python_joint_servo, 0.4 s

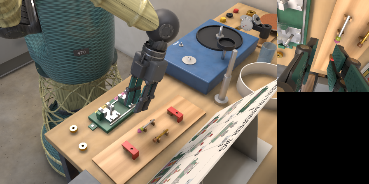R joints 143 3 55 109 127 73 143, 589 92 110, 15 -34 -93, 91 42 -1, 28. Torso joints 396. Camera 1137 -105 697, -68 25 -68, 34 94 1
arm.servo_j([2.500, 0.045, 0.953, 1.896, 2.216, 1.278, 2.496])
arm.gripper.move(0.028)
torso.move(0.396)

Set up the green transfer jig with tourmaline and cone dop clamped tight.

arm.servo_j([2.458, -0.088, 0.918, 1.820, 2.166, 1.318, 2.555])
